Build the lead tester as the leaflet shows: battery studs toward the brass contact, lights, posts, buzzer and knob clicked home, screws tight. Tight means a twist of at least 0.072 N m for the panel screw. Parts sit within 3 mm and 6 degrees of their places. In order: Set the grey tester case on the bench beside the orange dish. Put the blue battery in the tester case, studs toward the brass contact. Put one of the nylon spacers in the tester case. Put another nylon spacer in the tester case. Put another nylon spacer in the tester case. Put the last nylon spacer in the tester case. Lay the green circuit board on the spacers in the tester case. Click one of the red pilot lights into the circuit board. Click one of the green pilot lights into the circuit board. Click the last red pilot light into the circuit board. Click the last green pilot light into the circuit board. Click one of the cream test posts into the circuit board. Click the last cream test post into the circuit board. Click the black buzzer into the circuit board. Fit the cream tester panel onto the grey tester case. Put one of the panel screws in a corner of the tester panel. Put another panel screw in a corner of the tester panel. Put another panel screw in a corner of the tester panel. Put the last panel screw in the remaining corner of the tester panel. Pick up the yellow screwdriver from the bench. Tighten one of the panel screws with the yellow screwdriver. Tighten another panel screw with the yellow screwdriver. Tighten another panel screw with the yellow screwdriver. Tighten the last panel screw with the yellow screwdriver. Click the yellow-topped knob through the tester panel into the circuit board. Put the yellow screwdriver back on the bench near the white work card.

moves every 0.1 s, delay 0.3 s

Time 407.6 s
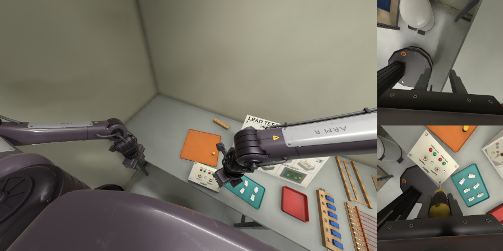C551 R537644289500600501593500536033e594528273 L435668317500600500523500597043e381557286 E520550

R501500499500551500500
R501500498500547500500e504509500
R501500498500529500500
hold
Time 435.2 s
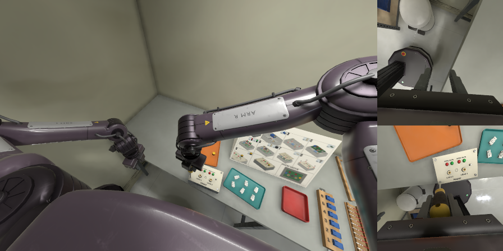C551 R503641303501600501592499462033e563532285 L435668317500600500523500597043e382557286 E520550

R500498499500444500500e499497499
R500499499500444500500e501501501
R501500499500445501500e500500500
R501499499500445500500e501502501
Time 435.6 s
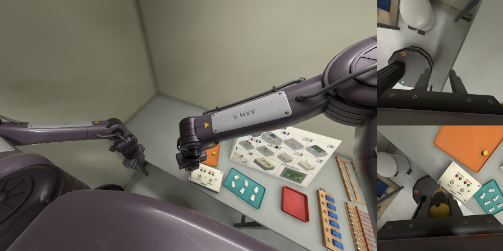C551 R503641303500600502590499544033e559524283 L435668317500600500523500597043e382557286 E520550

R501499498500445500500e501503501
R500499498500445500500e498500500
R500499498500444500500e499503501
R500499498500444500500e498500500
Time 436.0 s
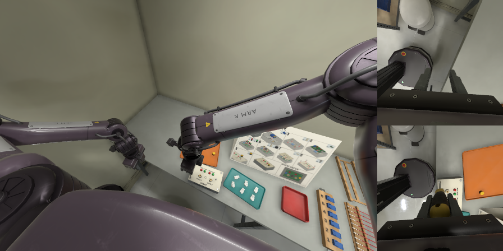C551 R502641303499600501525499597033e559525283 L435668317500600500523500597043e382557286 E520550

R501499499500445500500e496498499
R501499499500445500500
R501499499500444500500
R501500498500448500500
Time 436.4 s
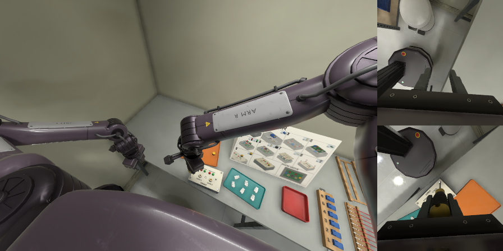C551 R502641303499600500443500582033e559525283 L435668317500600500523500597043e382557286 E520550

R501503498500469500500
R501505498500494500500
R501504499500522500500
R501501499500544500500e515519509
